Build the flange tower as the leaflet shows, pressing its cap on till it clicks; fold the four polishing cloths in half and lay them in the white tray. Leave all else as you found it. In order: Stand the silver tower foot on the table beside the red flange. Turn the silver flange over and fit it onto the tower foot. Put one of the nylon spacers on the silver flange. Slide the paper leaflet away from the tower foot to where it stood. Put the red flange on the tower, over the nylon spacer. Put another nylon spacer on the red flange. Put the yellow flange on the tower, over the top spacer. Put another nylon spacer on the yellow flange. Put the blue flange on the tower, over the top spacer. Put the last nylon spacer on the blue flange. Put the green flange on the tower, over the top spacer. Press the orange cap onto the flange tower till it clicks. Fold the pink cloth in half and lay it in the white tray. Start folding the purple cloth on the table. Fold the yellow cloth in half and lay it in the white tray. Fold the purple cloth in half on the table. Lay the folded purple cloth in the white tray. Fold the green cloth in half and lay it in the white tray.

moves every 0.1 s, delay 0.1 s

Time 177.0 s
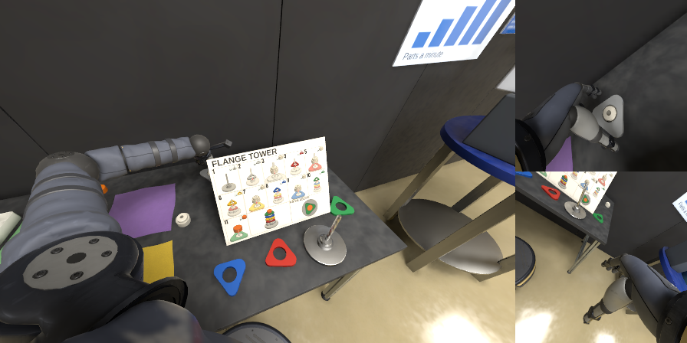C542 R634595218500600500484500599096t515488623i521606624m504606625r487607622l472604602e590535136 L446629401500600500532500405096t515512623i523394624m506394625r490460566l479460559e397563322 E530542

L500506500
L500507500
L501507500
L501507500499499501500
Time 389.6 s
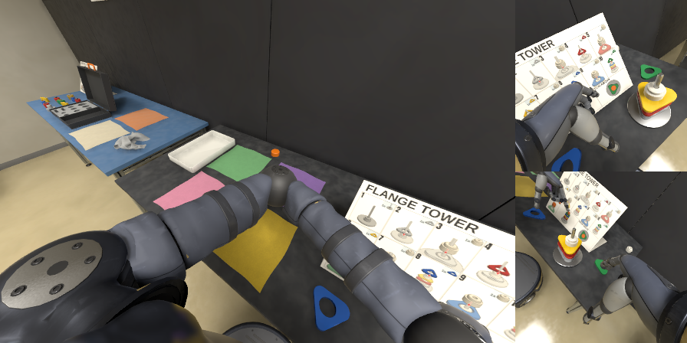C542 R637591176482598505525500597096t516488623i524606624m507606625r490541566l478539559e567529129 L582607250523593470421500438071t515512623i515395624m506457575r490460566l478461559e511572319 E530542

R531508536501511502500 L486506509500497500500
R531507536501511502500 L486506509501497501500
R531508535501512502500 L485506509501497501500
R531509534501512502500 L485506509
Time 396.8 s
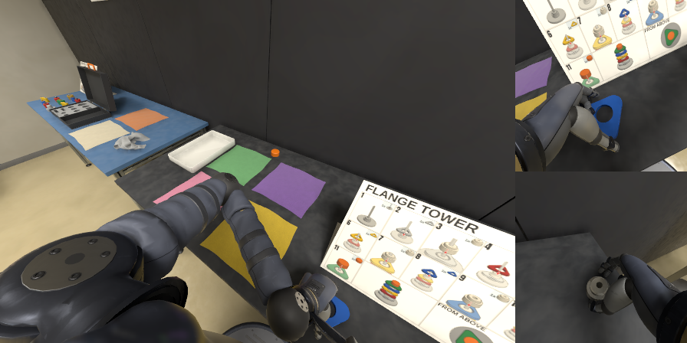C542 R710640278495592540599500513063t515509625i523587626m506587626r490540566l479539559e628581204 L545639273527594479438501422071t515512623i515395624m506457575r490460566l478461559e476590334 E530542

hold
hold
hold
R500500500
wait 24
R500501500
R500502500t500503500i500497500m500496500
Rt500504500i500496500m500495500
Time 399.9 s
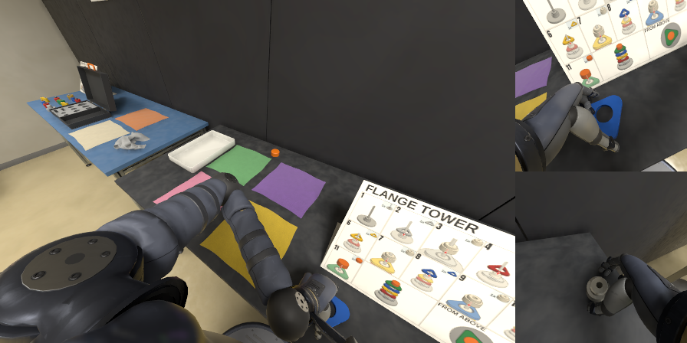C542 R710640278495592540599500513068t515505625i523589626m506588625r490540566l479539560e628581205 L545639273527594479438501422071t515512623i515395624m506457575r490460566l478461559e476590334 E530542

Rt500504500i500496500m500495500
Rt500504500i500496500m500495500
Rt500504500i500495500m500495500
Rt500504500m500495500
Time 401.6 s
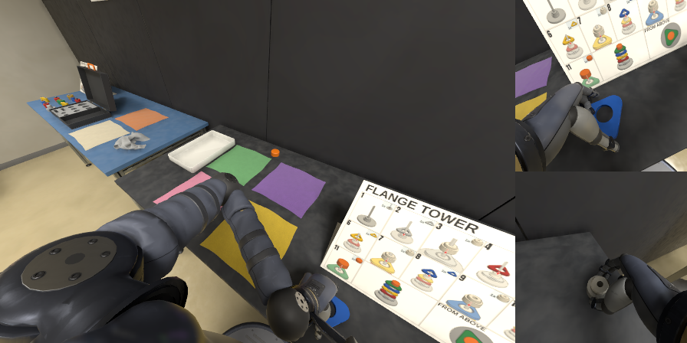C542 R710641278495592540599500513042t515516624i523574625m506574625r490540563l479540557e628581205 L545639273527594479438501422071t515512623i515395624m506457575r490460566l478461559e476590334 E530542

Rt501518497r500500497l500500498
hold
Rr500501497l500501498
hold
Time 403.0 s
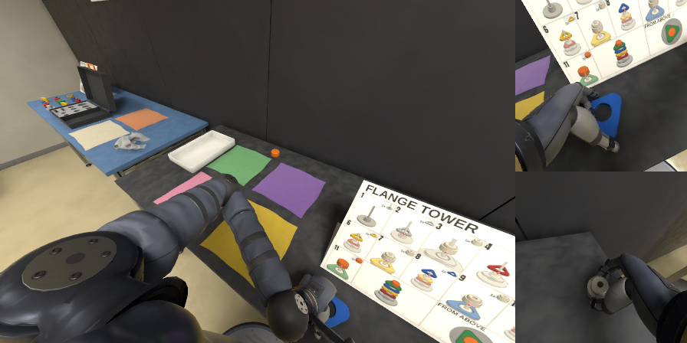C542 R710641278495592540599500513042t515516624i523573625m506574625r490542556l478541552e628581205 L545642273527594479438501422071t515512623i515395624m506457575r490460566l478461559e476591333 E530542

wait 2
L500501500
L500502500
L499503500
L499503500
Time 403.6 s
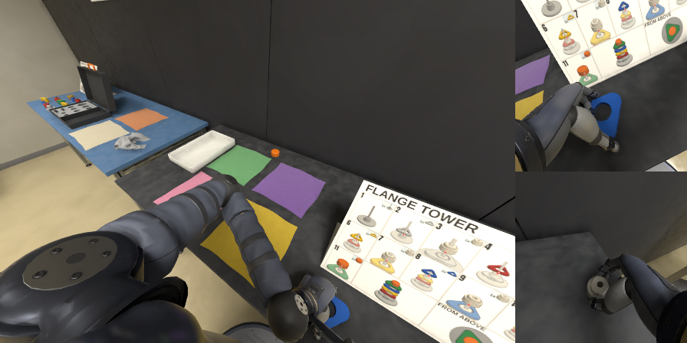C542 R710641278495592540599500513042t515516624i523573625m506574625r490542556l478541552e628581205 L545643273527594479438501422071t515512623i515395624m506457575r490460566l478461559e476591333 E530542

L500503500
hold
hold
Lt499499500
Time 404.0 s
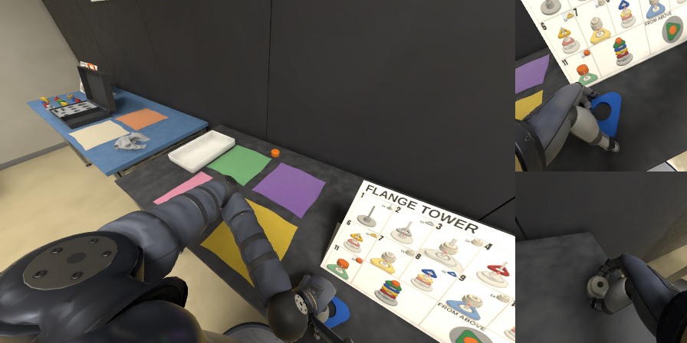C542 R710641278495592540599500513042t515516624i523573625m506574625r490542556l478541552e628581205 L545643273527594479438500422072t516513623i515396624m506457575r490460566l478461559e475592333 E530542

L499503499
Lt499497501i500501500
Lt499488502i500505501
hold
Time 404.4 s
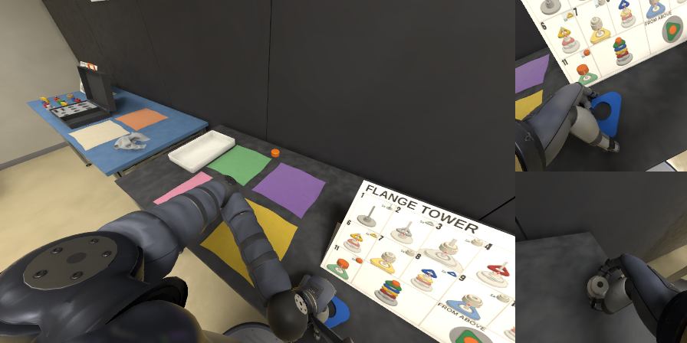C542 R710641278495592540599500513042t515516624i523573625m506574625r490542556l478541552e628581205 L545643273527594479438500422071t516513623i515396624m506457575r490460566l478461559e475592333 E530542

Lt499489502i500501500
L500503500t499489502
Li500499500
hold
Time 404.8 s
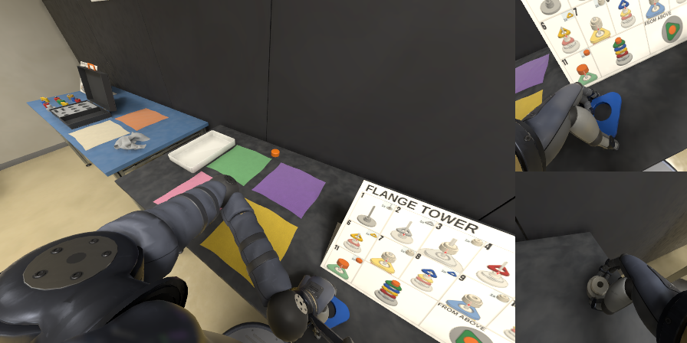C542 R710641278495592540599500513042t515516624i523573625m506574625r490542556l478541552e628581205 L545643273526594479438500422067t516509623i515398625m506457575r490460566l478461559e475591333 E530542

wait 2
L501503501
Lt499490502i500506502m500500499
Lt500479503i500518504m500500497r500500498l501500498
Lt500467502i500529504r500500497
Lt500464501i501530503m500500497l501499497
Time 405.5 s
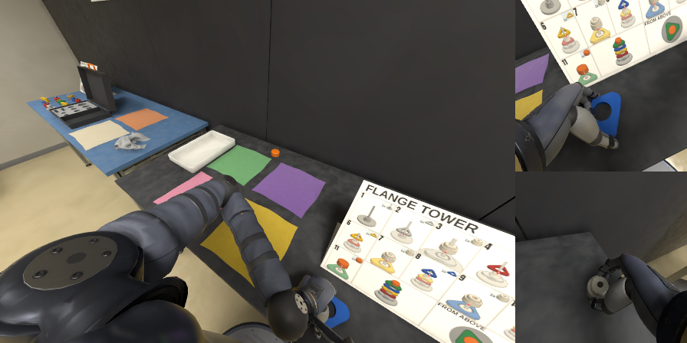C542 R710641278495592540599500513042t515516624i523573625m506574625r490542556l478541552e628581205 L545643273526594479438500422063t516507624i515400626m506457573r490460565l479461558e475591333 E530542

L500503500i501529502m500500497r500500497
Lt500466500m500500497r500500497l501500498
Rt500518497i499492499m501490498r500501500l500500499 Lm500500497l500500498
Lm500500497r500500497l500500498
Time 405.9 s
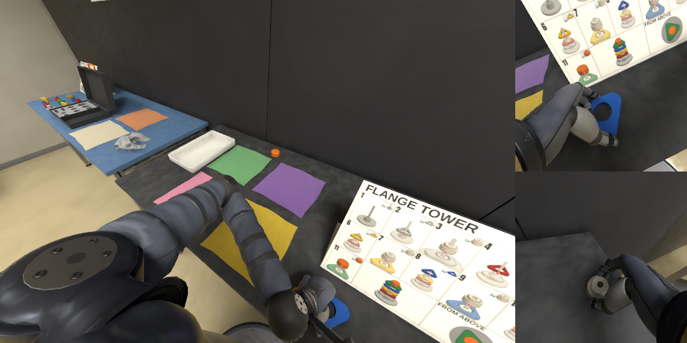C542 R710641278495592540599500513042t515516624i523573625m506574625r490542556l478541551e628581205 L545643273527594479438500422061t516505624i515402626m506457569r490460561l479460555e476591333 E530542

hold
Lm500500497r500499497l500499498
R500499500 L500502501
R500497500 L500501501m501500497l500499498
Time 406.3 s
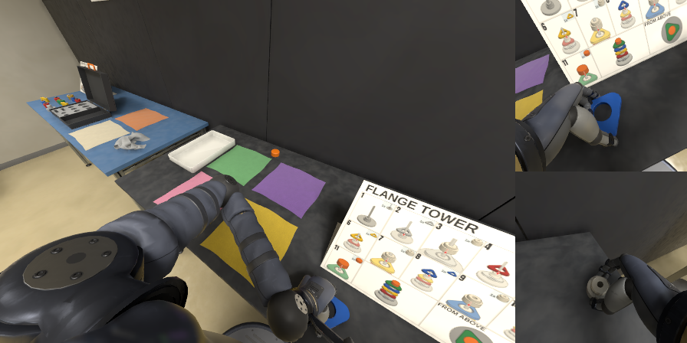C542 R710641278495592540599500513042t515516624i523573625m507574626r490543556l478541551e628581205 L545643273526594479437500422060t516504624i515402626m506456566r490460558l479460553e476591333 E530542

R500494500 L500497501m500499498r499499499
R500491500 L500493500
R499488499 L501489500
R498486498 L501487499i501529502m500499499r500499499l500499499
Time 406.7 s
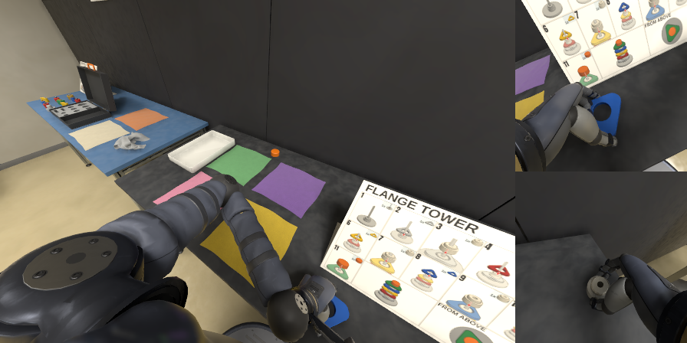C542 R710638278495592540599500513042t514516624i523573625m507574626r490543556l478541551e628580204 L545641273526594479438500422060t515504624i515401626m506456563r490459557l478459552e475591333 E530542

R498484497 L500485498
R498483497 L501483498e506493502
R498484497 L501485499e507493501
R498489498t502518497m499490497 L501489499e505495501
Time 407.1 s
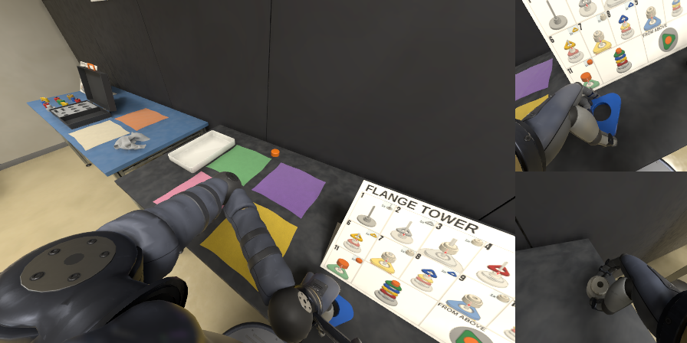C542 R710631277495592540599499513042t514516624i523573625m507574626r490543556l478541551e629577200 L545635273527594479438500422061t515504624i515401626m506455563r490458556l478458551e477589334 E530542

R499494498 L500494499e503497500
hold
hold
hold
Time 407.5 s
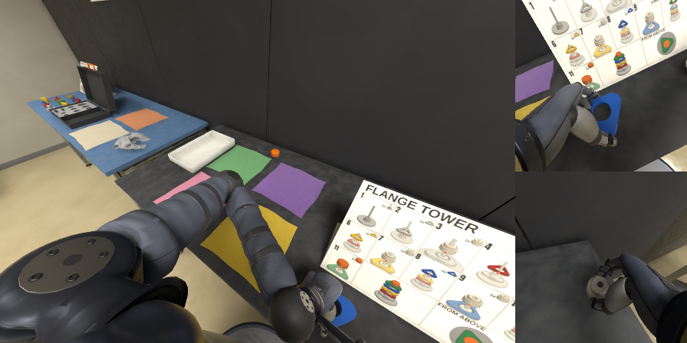C542 R709629277495592540599500513042t515516624i523573625m506574625r490543556l478541551e629576198 L545633272527594479438500422061t515504624i515401626m506455563r490458556l478458551e479588334 E530542

hold
R496493493500498500500 L502495498500501500500
R492487484500495500500 L504491497500503499500t503468500r500499500
R488480474501492500500 L507488495500504499500
R485476470501490501500 L509485493500505500500
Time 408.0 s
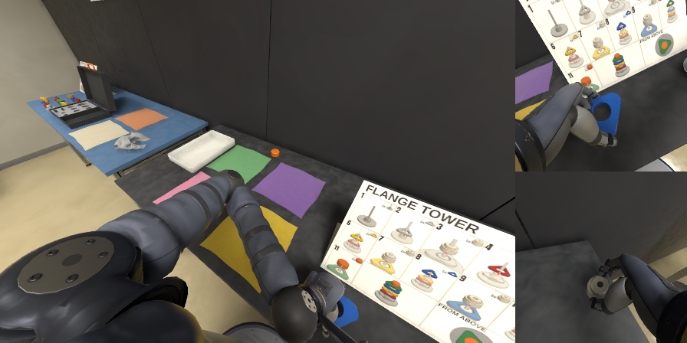C542 R707626273494592540599500516042t515516624i523573625m506574625r490543556l478541551e629574193 L546632272526594479436501423061t515504624i515401626m506455563r490458556l478458551e479587333 E530542

R484474468500489501500 L510484493500505500500
R484475468500488500500 L511484494500505499500
R484475468500488500500 L511484494500506499500e510488501
R483476467500489501500 L510484494500506500500e510487501
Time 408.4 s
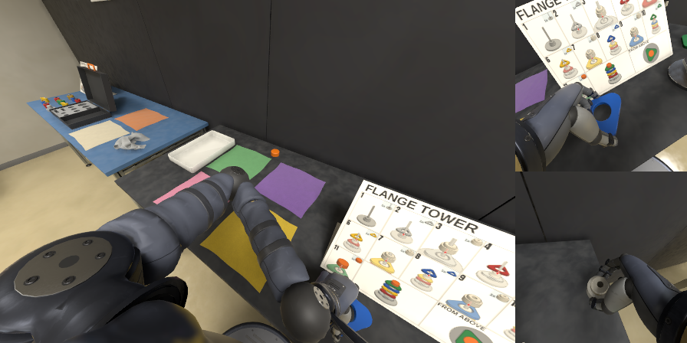C542 R701616260488591538595499532042t515516624i523573625m506574625r490543556l478541551e627564177 L551625269525594477431501428061t516504624i515401626m506455563r490457556l478458551e484584334 E530542

R481478467500489501500 L510484494500505500500e510488500
R479480467500488501500 L510485493500505499500e510489499
R477483467501488501500 L510485493500505499500
R476484466501488501500 L510485493500506500500
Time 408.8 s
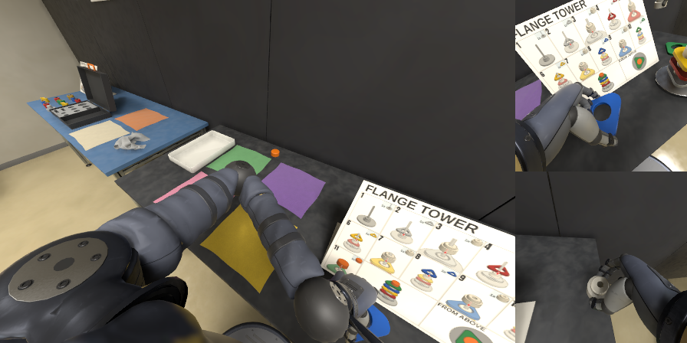C542 R692607246481592536588500547042t515516624i523573625m506574625r490543556l478541551e621550164 L555619266523594475425501434061t516504624i515401626m506455563r490457556l478458551e488579334 E530542

R476484466500488500500 L511485493500506499500
R476484467500488500500 L511485493500506499500
R476485467500488501500 L511485493500506500500
R476485466500488501500 L512485493500506499500
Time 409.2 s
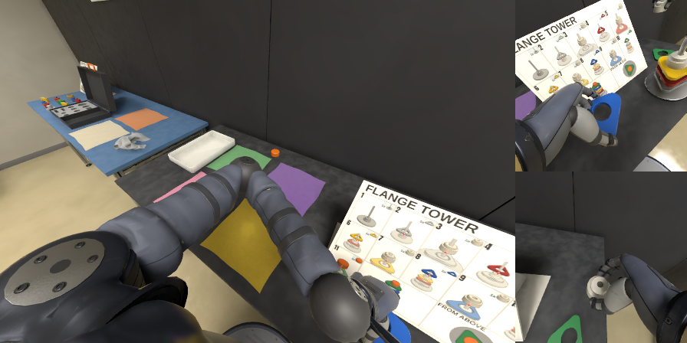C542 R681600232475591532579500561042t515516624i523573625m506574625r490543556l478541551e613538155 L560613262521594472419501441061t516504624i515401626m506455563r490457556l478458551e492575333 E530542

R475485466500488501500 L512486493500506499500
R475486467500489500500 L511486492499506499500
R473488468500489500500e477502479 L511486493499506500500e508488497
R471491468500489501500e476507478 L511485493500506500500
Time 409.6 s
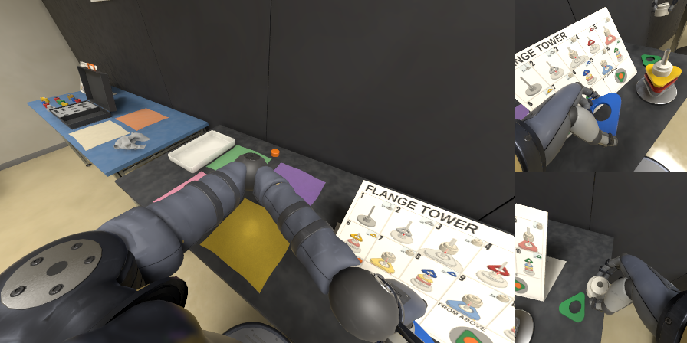C542 R670594217470591527567500574042t515516624i523573625m506574625r490543556l478541551e603533146 L565607259519594470414501449061t516504624i515401626m506455563r490457556l478458551e496572332 E530542

R470494469500489501500 L512485493500506499500
R469495469500490501500 L512486492500506499500
R469495470500490501500e475508482 L511486493500506499500
R468496470500490500500e475510483 L511486493500506499500e508482497
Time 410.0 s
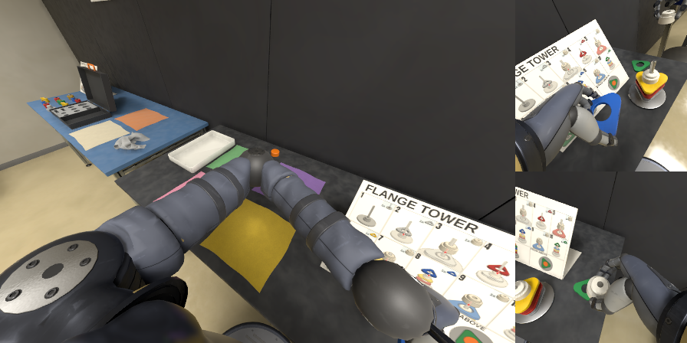C542 R657591204466591523555500583042t515516624i523573625m506574625r490543556l478541551e592534137 L571602256516594468410501457061t516504624i515401626m506455563r490457556l478458551e499567330 E530542

R469496470500490500500 L511486493500505499500e507474499
R470496471500490501500 L511486493500505500500e507478498
R477497478500492501500 L509489495499504500500e506485496
R484497486500495501500 L506492497499503499500t501468500i502530502e502488499
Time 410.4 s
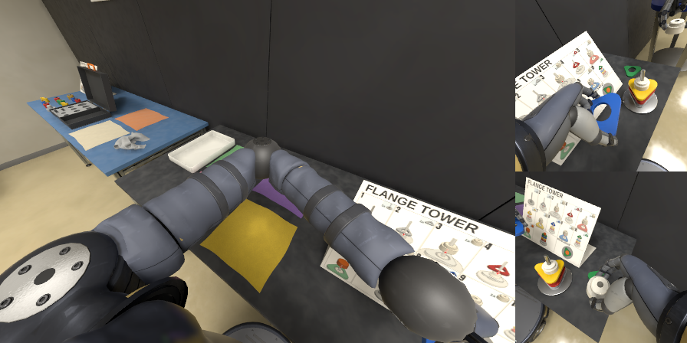C542 R644589191463591518543500590042t515516624i523573625m506574625r490543556l478541551e581536131 L576596252514593467406502465061t516504624i515401626m506455563r490457556l478458551e503558329 E530542

R492498493 L502495499500502499500
R497500498499499500500
hold
L500499500
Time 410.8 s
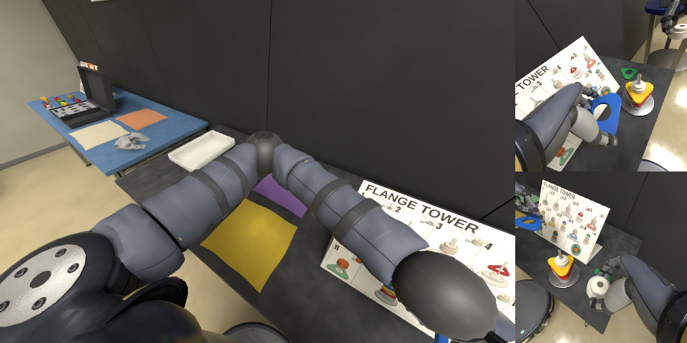C542 R639589187462591516538500592042t515516624i523573625m506574625r490543556l478541551e578536130 L577594251513593466405502468061t515504624i515401626m506455563r490457556l478458551e504555328 E530542

hold
R500499501 L499499501 B500500499
R500499502500499500500 L498499501500499500500 B500500497
R500499503 L498499502 B500500495
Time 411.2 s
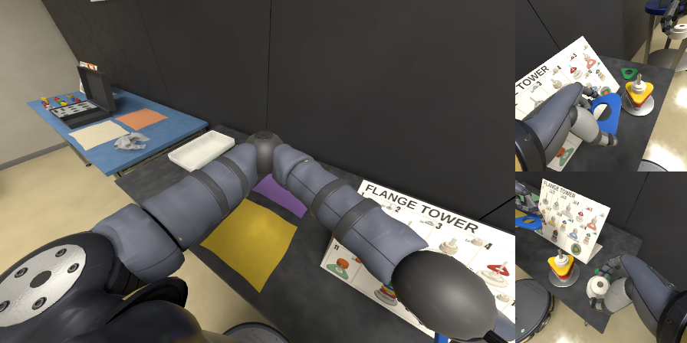C542 R640589187462591515538500592042t515516624i523573625m506574625r490543556l478541551e578536130 L577594251513593466405502468061t515504624i515401626m506455563r490457556l478458551e504555328 E530542

R501500503 L499499502 B500500493
R501500505500499500500 L499499503500499500500 B500500491
R501500507 L498498504 B500500489
R501499509500498500500 L497498505500498500500 B500500487
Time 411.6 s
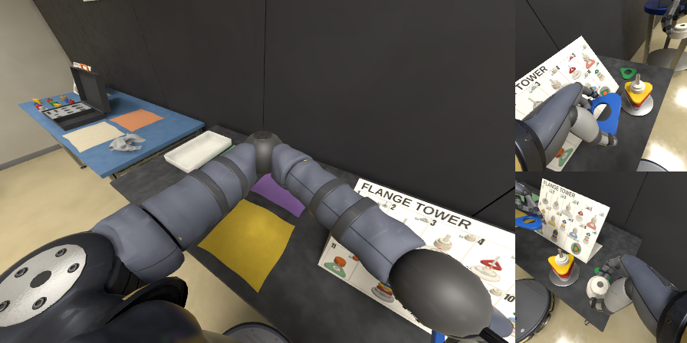C542 R640589189462591515537500593042t515516624i523573625m506574625r490543556l478541551e580536131 L577594252513593467406501466061t515504624i515401626m506455563r490457556l478458551e503555329 E530542

R501499510500498500500 L497499506500498500500 B500500485
R502499512500498500500 L496499507500498500500 B500500483
R502500515501497500500 L496499508500497500500 B500500482
R502500517501497500500 L495499509500496500500 B500500481
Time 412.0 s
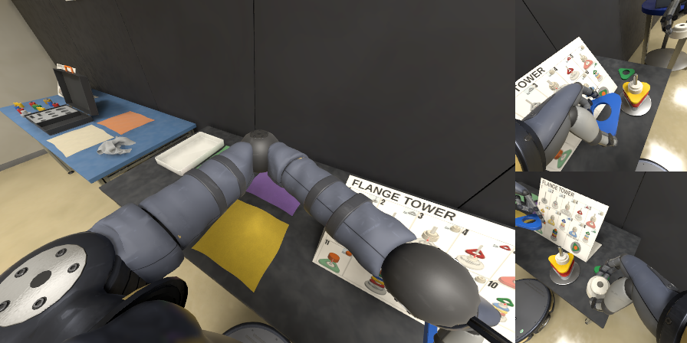C542 R641589194461591513534500594042t515516624i523573625m506574625r490543556l478541551e583537132 L575594255514593467407501463061t515504624i515401626m506455563r490457556l478458551e501555330 E530542

R502499519500497500500 L494499510500496500500 B500500480
R502499520500496500500 L494498511500497500500 B500500479
R501499521500496500500 L494498512500496500500t503468500 B500500478
R501500522500496500500 L493499512500496500500 B500500477
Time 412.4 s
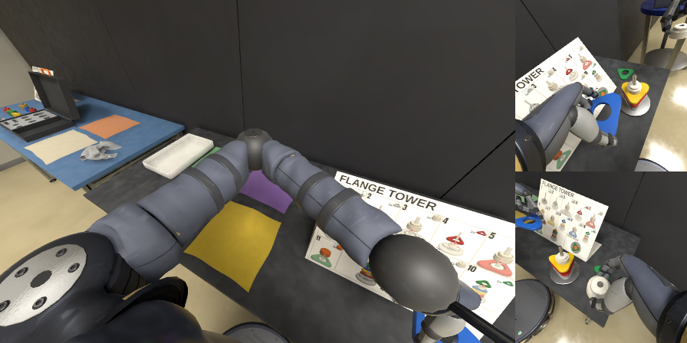C542 R642589202460591512528500596042t515516624i523573625m506574625r490543556l478541551e589538135 L573594260516593468409501458061t515504624i515401626m506455563r490457556l478458551e497556332 E530542

R501500523500496499500 L493499511501496500500 B500500477
R501500523500496499500 L492499512501496500500 B500500477
R501499524500495500500 L491499513500495500500 B500500476
R500499525500495500500 L491499512500495499500e489497506 B500500476
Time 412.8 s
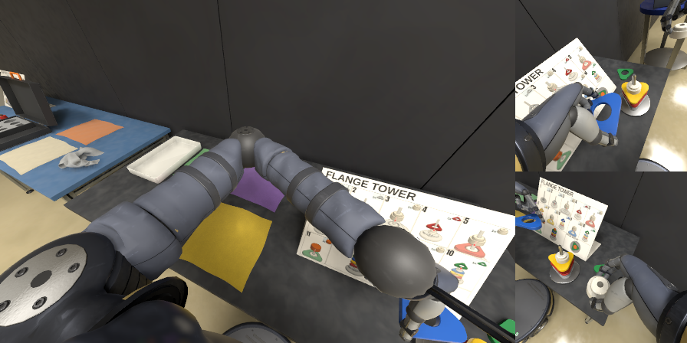C542 R643589212460591509522500598042t515516624i523573625m506574625r490543556l478541551e595539139 L570594265518593469412501452061t516504625i515401626m506455563r490457556l478458551e493556335 E530542

R499500525500496500500 L492499512500495499500 B500500476
R499500524500496500500 L492498512500496500500 B500500477
R499499524501495500500 L491499512500496501500 B500500477
R499499525501495500500 L490499512500495500500 B500500478
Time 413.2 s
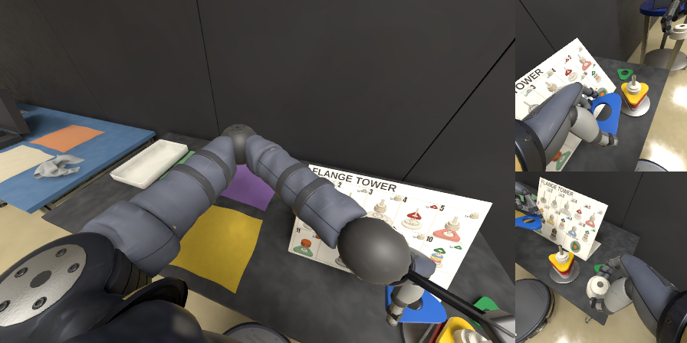C542 R643589223459591506515500599042t515516624i523573625m506574625r490543556l478541551e603541144 L567594270521593470416502446061t516504625i515401626m506455563r490457556l478458551e488555337 E530542

R498500524500496500500 L490499511500495500500 B500500479
R497499523500496500500 L491498511500496500500 B500500480
R497499522500496500500 L491498510500496500500 B500500481
R497500521500496499500 L491499510500496500500 B500500482
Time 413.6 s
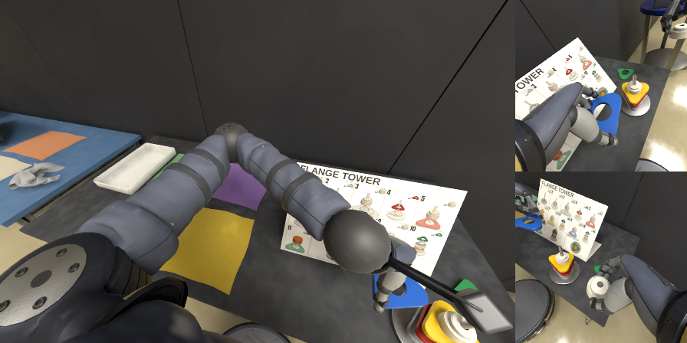C542 R642589233459591503508500600042t515516624i523573625m506574625r490543556l478541551e609544149 L563594276522593472420501440061t516504625i515401626m506455563r490457556l478458551e484556339 E530542

R497500520500496500500 L492499509500496500500 B500500484
R497499518500496500500 L492499508500496500500 B500500485
R497499517500497500500 L492499508500497500500 B500500487
R497499515501497500500 L493499506500498500500e493495502 B500500489
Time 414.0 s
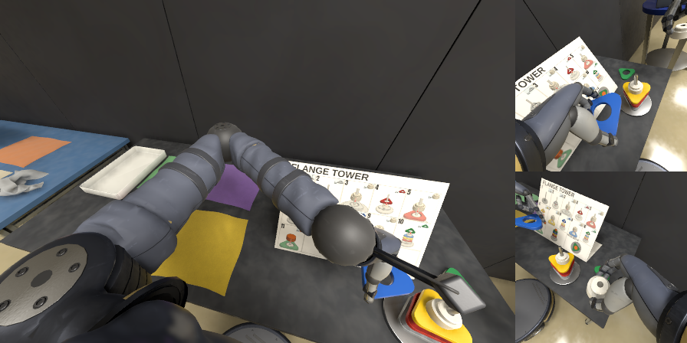C542 R641589242459591501502500600042t515516624i523573625m506574625r490543556l478541551e615546155 L560594279524593473424501436061t516504625i515401626m506455563r490457556l478458551e480556341 E530542

R497500513 L494498506501497500500 B500500491
R497499512500498500500 L494498505 B500500493
R497499510500498500500 L495498504500498499500 B500500495
R498500508500498500500 L496499503 B500500497
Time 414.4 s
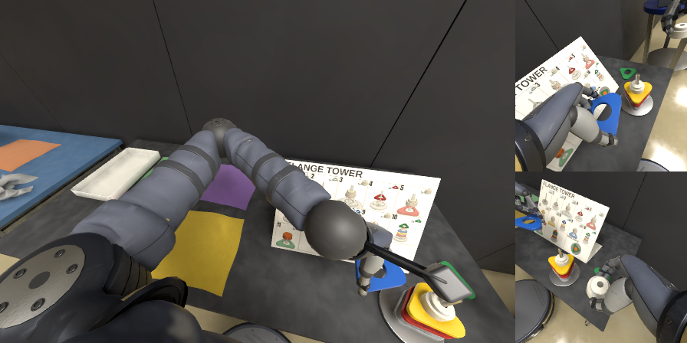C542 R640588248459591500499500600042t515516624i523573625m506574625r490543556l478541551e618549159 L558593282525593475426502433061t516504625i515401626m506455563r490457556l478458551e478554342 E530542

R498499506 L497499503500499500500
R499499504 L498499502
R499500502500499499500 L498499501500499500500
R499500502
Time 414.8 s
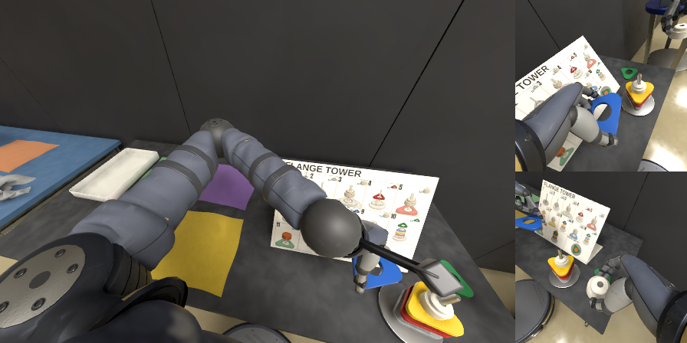C542 R640588250459591499497500600042t515516624i523573625m506574625r490543556l478541551e619550161 L557594283526593475427502432061t516504625i515401626m506455563r490457556l478458551e476554342 E530542

R499499501500500500500
Rt503518497i499491498m500489496
hold
hold
